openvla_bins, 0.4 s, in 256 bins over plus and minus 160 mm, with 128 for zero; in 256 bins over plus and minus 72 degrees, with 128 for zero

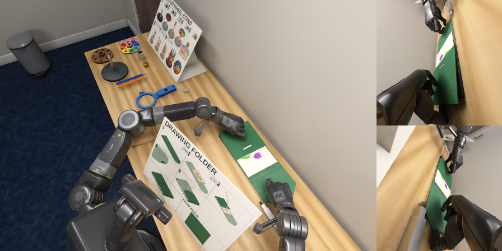R 344 271 866, 43 31 85, -27 -85 45, 31, tips 16 14 108, 16 78 108, 6 43 74, -10 40 66, -21 39 60. L 225 29 1027, 48 23 85, -74 -41 53, 30, tips 16 -16 107, 16 -77 107, 6 -44 75, -10 -40 66, -21 -39 60. Base. Camera 885, -2 -55 -84

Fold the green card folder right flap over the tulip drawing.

124 109 110 128 128 128 76 128 129 128 128 128 128 128 128 128 128 128 128 128 128 128 128 128 128 128 128 128 75 128 128 128 128 128 128 128 128 128 128 128 128 128 128 128 128 128 128
